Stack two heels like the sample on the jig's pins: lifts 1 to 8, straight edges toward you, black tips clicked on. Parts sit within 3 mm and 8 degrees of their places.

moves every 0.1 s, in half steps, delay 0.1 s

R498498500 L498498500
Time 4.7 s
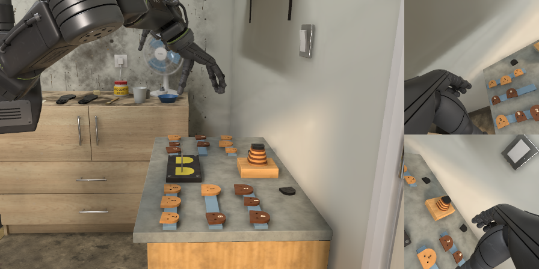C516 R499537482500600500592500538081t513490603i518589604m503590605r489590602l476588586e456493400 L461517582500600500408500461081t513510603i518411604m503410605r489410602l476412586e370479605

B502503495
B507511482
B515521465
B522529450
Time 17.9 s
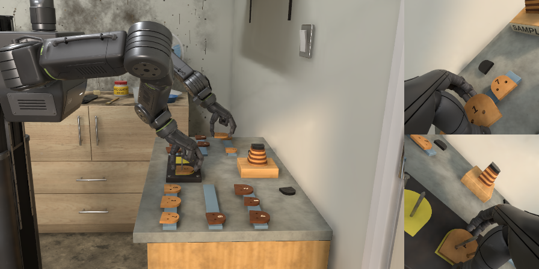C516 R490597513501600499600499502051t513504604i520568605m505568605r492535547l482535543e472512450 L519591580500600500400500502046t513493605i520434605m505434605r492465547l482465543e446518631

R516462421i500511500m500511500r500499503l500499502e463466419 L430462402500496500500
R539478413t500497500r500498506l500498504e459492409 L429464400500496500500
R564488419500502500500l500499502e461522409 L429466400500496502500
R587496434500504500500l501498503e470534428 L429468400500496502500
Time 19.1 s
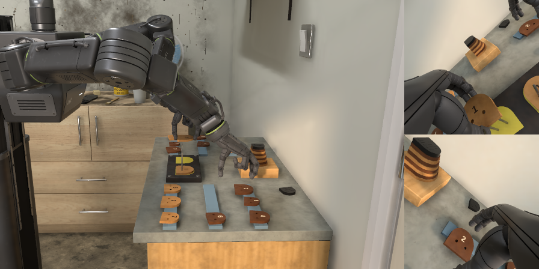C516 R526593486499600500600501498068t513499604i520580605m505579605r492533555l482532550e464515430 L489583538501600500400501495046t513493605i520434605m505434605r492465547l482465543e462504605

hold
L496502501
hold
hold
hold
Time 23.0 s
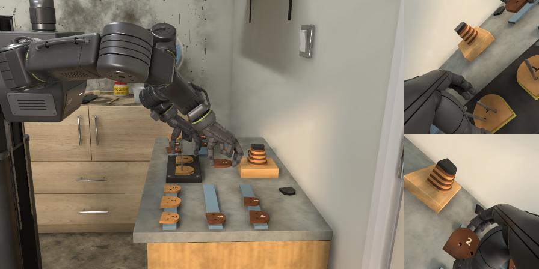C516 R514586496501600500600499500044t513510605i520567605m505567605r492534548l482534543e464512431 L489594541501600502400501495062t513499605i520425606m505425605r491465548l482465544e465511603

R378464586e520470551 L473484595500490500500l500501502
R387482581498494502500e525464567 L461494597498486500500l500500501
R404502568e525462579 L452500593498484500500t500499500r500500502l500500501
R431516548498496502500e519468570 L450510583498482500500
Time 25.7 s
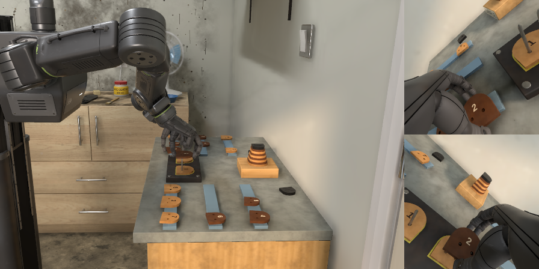C516 R489589514500600501600500504044t513510605i520567605m505567605r492535547l482535542e470506447 L478602568500600500402500479049t513492605i520430606m505432605r491467556l482467550e452516625

R498552498502500500500e509536509 Lt500501500i500505500m500500499
R498532498 Li500505500m500499500
Lt500495500i500501500m500502500
Rt499513498r500501500 Lt500488499i499502499m500505499r500500498l500500498
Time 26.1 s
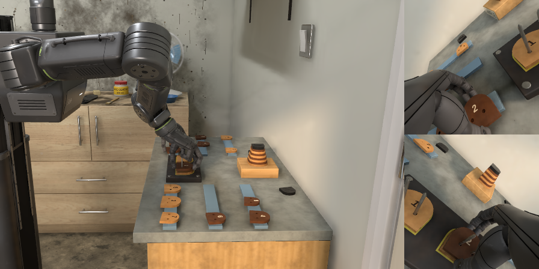C516 R489598513500600501600500504044t513510605i520567605m505567605r492535547l482535542e472513449 L478602567500600500402500479047t513493605i520434606m505433605r491467556l482467550e452516625

Lt501484498i499504499m500507498l501500498
Lt501487499r500500497
Li500507500m500508499l501499498
R498502498t500507500i500497500m500498500 L498488498r500500498
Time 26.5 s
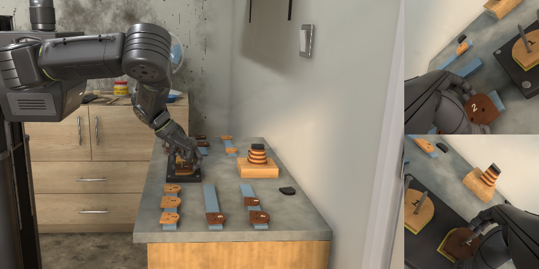C516 R489598514501600502600499504044t512510604i520567605m505567605r492536547l482535542e472513449 L478602568500600500402500479044t513490604i520433605m505434605r491467554l482467548e452516625

R498504498t501500500i500501500m500499500 L498470498t500487499i499507499r500500498l500500498
Rt500499500m500501500 L501450492500502500500
R498500498t500499500i500502500m500502500 L505436483500504500500r500500498l500500498
R497486492t500498500i500502500m500502500 L509434468500508500500
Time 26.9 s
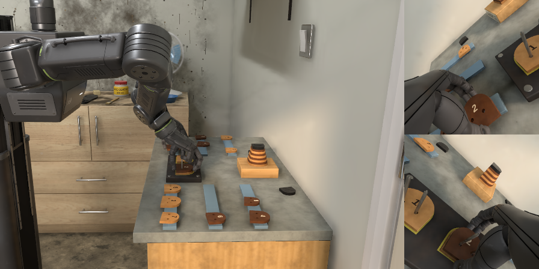C516 R489599514500600502600500504047t512509604i520568605m505568605r492536547l482535542e472513449 L478598567500600500402500479044t513491605i520434605m505435605r492467551l482467546e451513626

R499462482t500497500i500502500m500503500 L513436455502510500500t501486499i500505500r500500498l500499498e513452470
R499450456t500492500i500508500m500508500r500498502l500499503 L516442445502510500500
R499454419i500508500m500508500r500497503e458460418 L519446440500510500500
R495470389r500499505l501498505e444474389 L520452434500510500500i499506499r500499499l500499499
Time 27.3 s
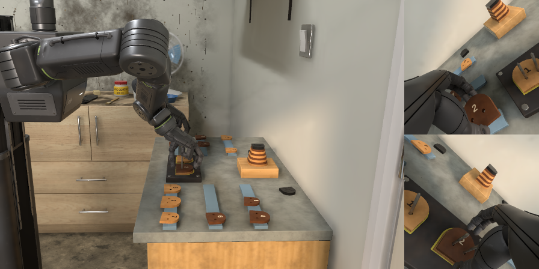C516 R489595511500600502600500504055t512505605i520572605m505572605r492535547l482535543e470510445 L480588561500600501401500484044t513491605i520434606m505434606r492467549l482466544e452506623

R488484374m500503500r500500503l500500503e426504368 L522458432500510500500
R481494369498502500500r500500502l500500503e407542351 L523468427500510500500
R475500368498504500500r500500502e387566348 L525480425500510500500
R473504369e368576359 L523494426500510500500r500499499
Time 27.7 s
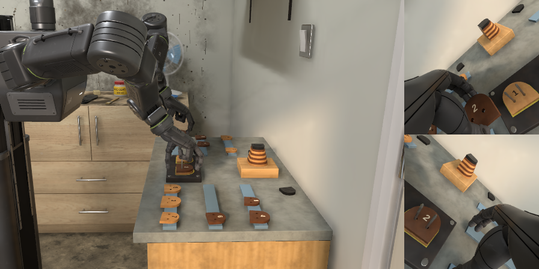C516 R489591495500600502600499504065t512500604i520578605m505578605r492534552l482534547e460509425 L483582552500600501401500488044t513491605i520434605m505434606r492466548l482465543e457501614

R472506373498504500500r500500502e357574377 L521508430500510500500
R474510389498504500500r500500502l500500501e370558407 L516520445500508500500
R478518412l501499501e399544439 L509524468
R485520444498504498500e434530466 L504520487e512516486
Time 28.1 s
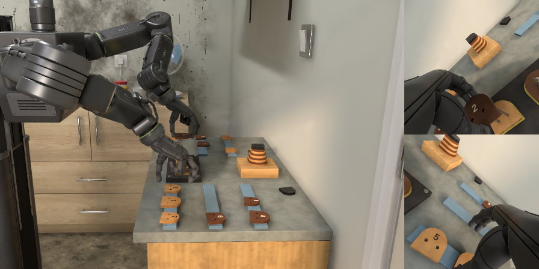C516 R484592472500600501600500502066t512500604i520578605m505579605r492534554l482534549e438521404 L487582539499600502400499494044t513491605i520434605m505434606r492465547l482465543e462501604

R491516471 Le505510495
hold
R497502496 L498502500
hold
